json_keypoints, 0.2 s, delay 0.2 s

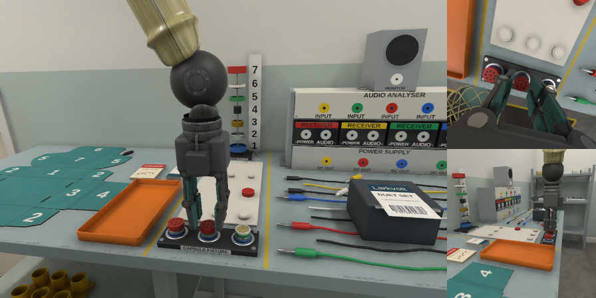R 409 -536 59, -1 -1 -100, -45 -89 1, 33. Base. Camera 5 -450 316, 91 -27 -31, -29 -96 -3
{"arm": {"points": [409.6, -535.3, 179.4, 420.9, -512.7, 59.1, 396.7, -560.3, 59.7]}, "base": [0.0, 0.0, 0.000]}

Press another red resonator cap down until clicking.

{"arm": {"points": [408.6, -535.8, 180.9, 419.9, -513.1, 60.6, 395.6, -560.7, 61.2]}, "base": [0.2, 0.0, 0.000]}
